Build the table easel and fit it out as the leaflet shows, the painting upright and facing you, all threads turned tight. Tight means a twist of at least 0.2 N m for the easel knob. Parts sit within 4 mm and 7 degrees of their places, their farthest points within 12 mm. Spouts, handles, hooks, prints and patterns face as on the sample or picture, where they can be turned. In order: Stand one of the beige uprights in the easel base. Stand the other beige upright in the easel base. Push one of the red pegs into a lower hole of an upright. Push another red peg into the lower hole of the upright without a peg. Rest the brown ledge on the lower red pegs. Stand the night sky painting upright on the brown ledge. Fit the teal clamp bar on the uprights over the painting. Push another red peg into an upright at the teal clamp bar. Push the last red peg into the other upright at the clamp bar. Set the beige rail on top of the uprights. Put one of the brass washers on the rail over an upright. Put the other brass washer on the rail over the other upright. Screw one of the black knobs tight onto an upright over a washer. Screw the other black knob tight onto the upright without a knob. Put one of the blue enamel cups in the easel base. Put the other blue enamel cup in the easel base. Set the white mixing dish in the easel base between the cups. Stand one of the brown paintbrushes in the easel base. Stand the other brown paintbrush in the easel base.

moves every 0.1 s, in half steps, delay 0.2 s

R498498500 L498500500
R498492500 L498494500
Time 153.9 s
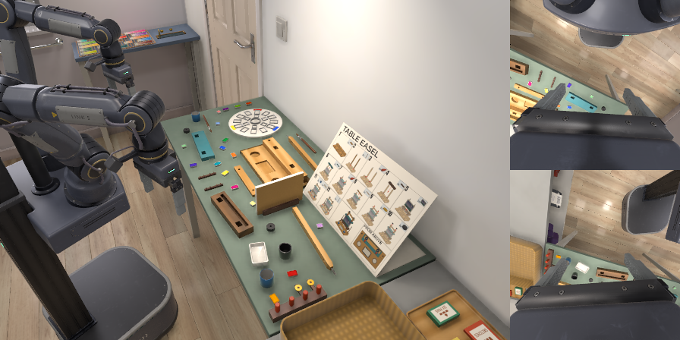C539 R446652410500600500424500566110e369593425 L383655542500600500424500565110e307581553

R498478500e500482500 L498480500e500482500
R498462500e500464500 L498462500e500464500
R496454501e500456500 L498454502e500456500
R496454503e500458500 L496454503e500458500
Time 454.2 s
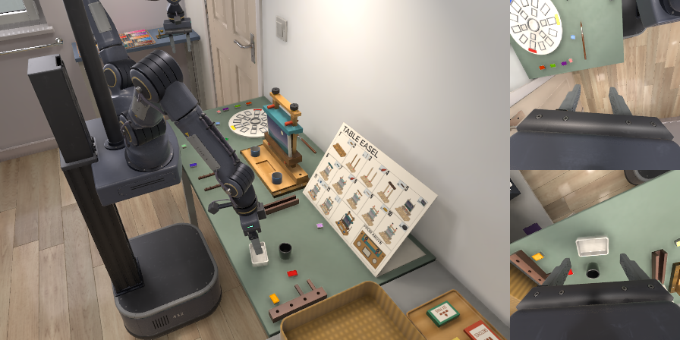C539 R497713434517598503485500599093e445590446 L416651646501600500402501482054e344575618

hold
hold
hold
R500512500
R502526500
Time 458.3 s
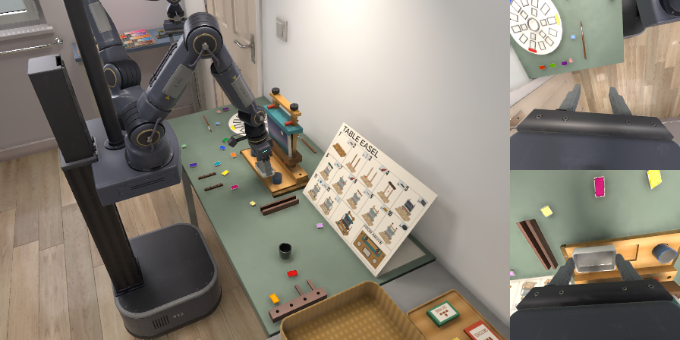C539 R503713525516599506460500592077e466585501 L416651646501600500402501482054e344576619

R500532535
R500534512
R498524502
R500514498
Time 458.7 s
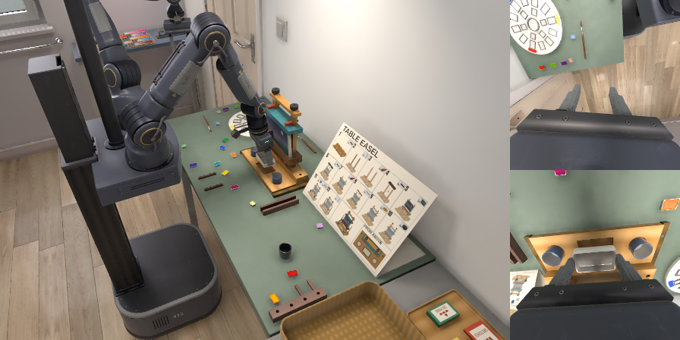C539 R504717537515599507458500591077e468589508 L416652646501600500402501482054e344576619

R500508498500498500500
hold
R498502498
hold
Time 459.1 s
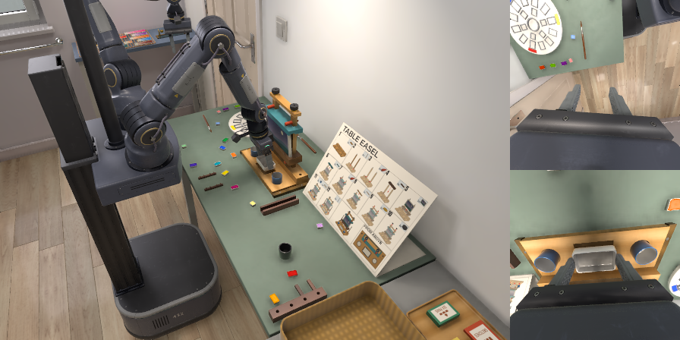C539 R504721537515599507457500590077e471592511 L416652646501600500402501482054e344576619

hold
hold
hold
hold
R500498498
hold
R500498498
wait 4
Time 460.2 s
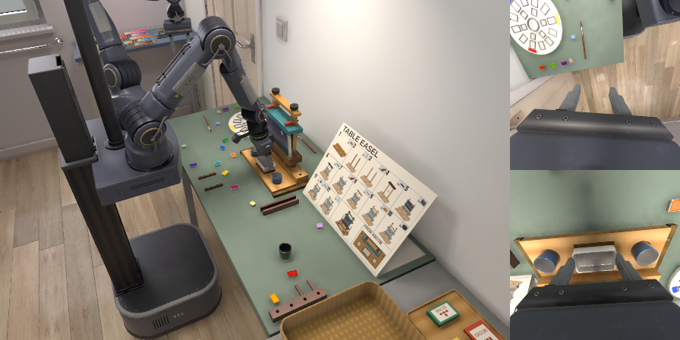C539 R504721537515599507457500590077e471592511 L416652646501600500402501482054e344576619

hold
R498500498500500498500
R498504498501500496500
R496508499
R498508498
R498510498
R500510498
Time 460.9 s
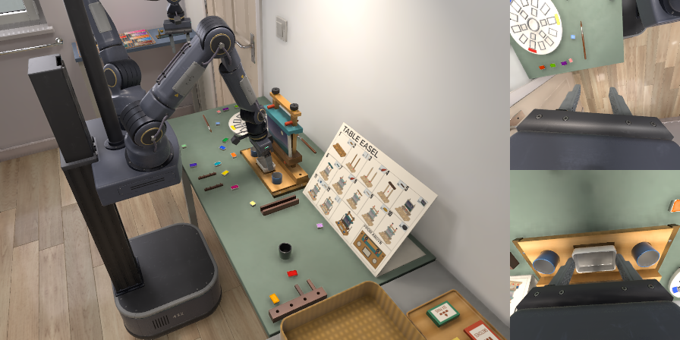C539 R504722537517598508457500590077e471592513 L416652646501600500402501482054e344576619

R498510498
R498510498
R498508498
R500502498
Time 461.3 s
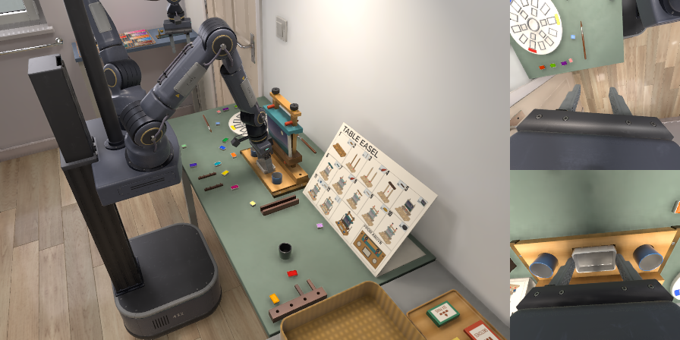C539 R504724537517598508457500590077e472594514 L416652646501600500402501482054e344576619

R500498498
hold
hold
hold
hold
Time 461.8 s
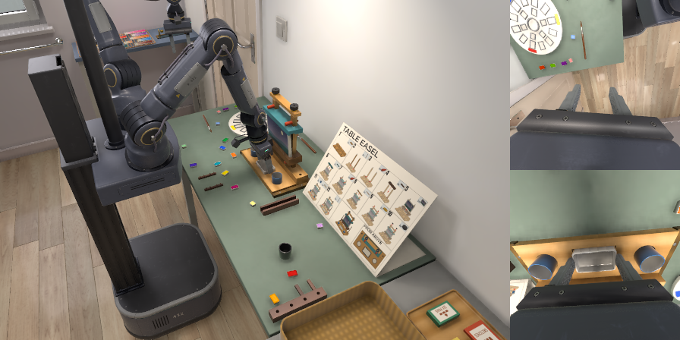C539 R504725537517598508457500590077e472594515 L416652646501600500402501482054e344576619

hold
R498500498500500500516
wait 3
R500498498
hold
